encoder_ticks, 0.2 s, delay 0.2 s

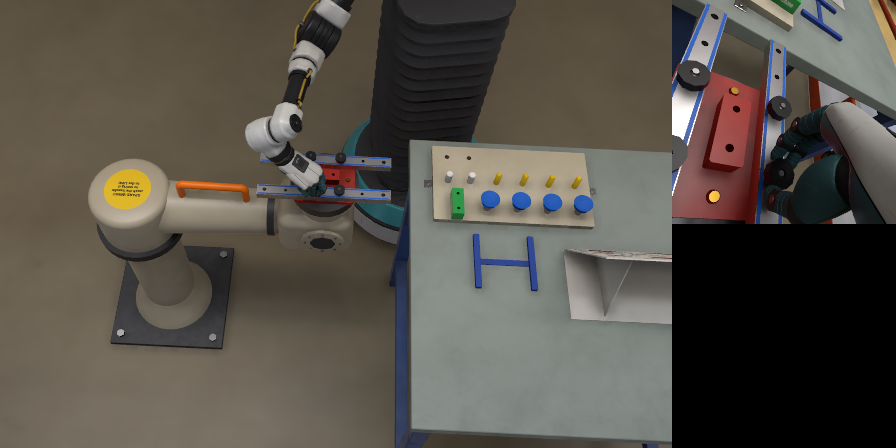R joints 32 39 60 68 -90 -77, 487 -452 913, 0 0 -100, 49 87 0, 22, tips 15 29 124, 24 66 125, 6 66 125, -10 40 64, -21 40 57. Torso joints 441. Base. Camera 1456 -540 2524, -47 8 -88, 13 99 2
2416,2487,2734,2823,1030,1177,22,15,29,124,24,66,125,6,66,125,-10,40,64,-21,40,57,441,0,0,2048

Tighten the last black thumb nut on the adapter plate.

2191,2529,3022,2703,1303,1742,7,16,37,122,23,60,124,6,60,123,-9,40,59,-21,40,54,441,0,0,2048
